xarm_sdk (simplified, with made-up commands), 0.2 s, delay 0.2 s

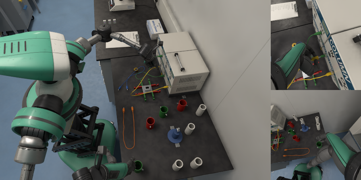R 389 -272 268, -11 67 -73, 94 -16 -29, 96, tips 15 -12 123, 21 106 124, 4 106 125, -13 107 122, -28 104 102. L 551 340 154, 55 -25 -80, 25 -86 44, 1, tips 17 -35 106, 18 -57 108, 6 -45 62, -10 -43 55, -22 -42 50. Base. Camera 474 -457 1016, -6 58 -82, 100 9 -1
right.set_servo_cartesian([388.8, -271.5, 268.3, -158.1, -38.0, 66.4])
right.set_gripper_position(850)
right.move_thumb(15.0, -12.1, 123.1)
right.move_index(21.1, 105.7, 124.2)
right.move_middle(4.0, 106.4, 125.3)
right.move_ring(-12.5, 106.7, 121.6)
right.move_little(-28.1, 104.4, 102.2)
left.set_servo_cartesian([551.3, 340.2, 154.3, 151.2, -24.8, 28.8])
left.set_gripper_position(11)
left.move_thumb(17.0, -34.6, 105.6)
left.move_index(18.4, -56.9, 108.1)
left.move_middle(6.2, -44.8, 62.1)
left.move_ring(-10.4, -43.0, 55.1)
left.move_little(-22.2, -41.7, 50.0)
base.move(0.0, 0.0, 0.0)

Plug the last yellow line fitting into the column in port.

right.set_servo_cartesian([389.2, -271.6, 268.1, -158.1, -38.0, 66.4])
right.move_thumb(14.9, -12.0, 123.1)
right.move_index(21.1, 105.6, 124.3)
right.move_ring(-12.6, 106.7, 121.6)
right.move_little(-28.1, 104.3, 102.2)
left.set_servo_cartesian([586.6, 346.7, 152.9, 151.9, -22.9, 29.6])
left.set_gripper_position(0)
left.move_thumb(19.0, -48.2, 98.1)
left.move_index(21.4, -42.8, 99.0)
left.move_middle(6.2, -44.8, 62.2)
left.move_ring(-10.8, -43.5, 55.4)
left.move_little(-21.7, -42.1, 50.6)
